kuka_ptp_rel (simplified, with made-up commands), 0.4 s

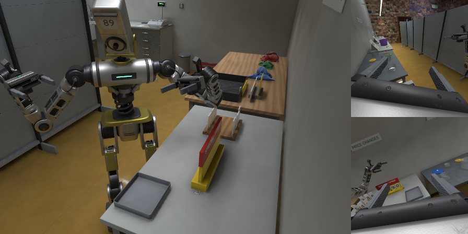R joints 1 38 69 132 -62 89 -9, 288 -334 429, 72 69 -7, 68 -72 -12, 110. L joints 27 53 2 124 -71 54 -38, 424 163 427, 45 -89 -7, -87 -42 -26, 110. Torso joints 441. Base. Camera 1261 -53 777, -85 23 -47, 26 97 1

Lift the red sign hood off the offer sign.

R: PTP_REL {A1 0.00, A2 -0.01, A3 0.08, A4 0.03, A5 0.06, A6 0.03, A7 0.03}
L: PTP_REL {A1 -0.06, A2 0.03, A3 0.08, A4 0.07, A5 0.02, A6 -0.01, A7 0.03}
SET_base({forward 37.9, left 0.0, turn_left -0.02})
